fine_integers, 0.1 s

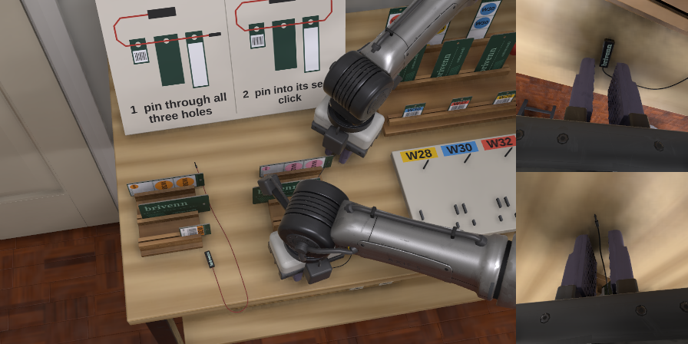R 305 -46 21, 0 0 -100, -80 59 0, 16. L 383 151 23, 0 0 -100, -95 -31 0, 17. Base. Camera 475 443 884, -3 -46 -89, -100 4 2
30458,-4623,2075,-14160,28029,-18,1580,38260,15105,2272,25403,-18463,15,1726,0,0,0

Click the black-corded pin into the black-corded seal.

30116,-5038,1475,-14226,28004,-20,1635,38260,15104,1672,25322,-18573,13,1727,-17,-5,1
